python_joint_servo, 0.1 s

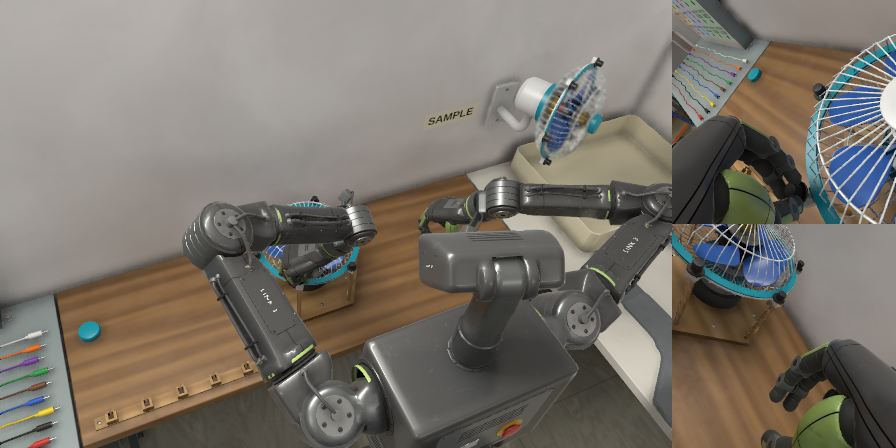R joints 122 72 -123 134 73 -50 38, 395 -215 174, 0 0 -100, 87 50 0, 24, tips 15 27 124, 24 66 125, 6 66 125, -10 40 66, -22 39 60. L joints 116 16 -116 113 91 -98 154, 414 110 171, 0 0 -100, -43 -90 0, 4, tips 15 -36 124, 24 -58 125, 6 -54 125, -10 -43 56, -22 -42 51. Torso joints 401. Base. Camera -281 403 1222, 58 -31 -76, -41 -91 6
right.servo_j([2.133, 1.256, -2.154, 2.335, 1.276, -0.880, 0.662])
right.gripper.move(0.024)
right.move_thumb(0.015, 0.027, 0.124)
right.move_index(0.024, 0.066, 0.125)
right.move_middle(0.006, 0.066, 0.125)
right.move_ring(-0.010, 0.040, 0.066)
right.move_little(-0.022, 0.039, 0.060)
left.servo_j([2.023, 0.281, -2.022, 1.973, 1.591, -1.710, 2.694])
left.gripper.move(0.004)
left.move_thumb(0.015, -0.036, 0.124)
left.move_index(0.024, -0.058, 0.125)
left.move_middle(0.006, -0.054, 0.125)
left.move_ring(-0.010, -0.043, 0.056)
left.move_little(-0.022, -0.042, 0.051)
torso.move(0.401)
base.move(0.000, 0.000, 0.000)

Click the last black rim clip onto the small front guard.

right.gripper.move(0.023)
left.servo_j([2.006, 0.277, -2.032, 1.974, 1.574, -1.701, 2.707])
left.gripper.move(0.000)
left.move_thumb(0.015, -0.049, 0.120)
left.move_index(0.023, -0.052, 0.123)
left.move_middle(0.006, -0.048, 0.122)
left.move_little(-0.021, -0.042, 0.051)
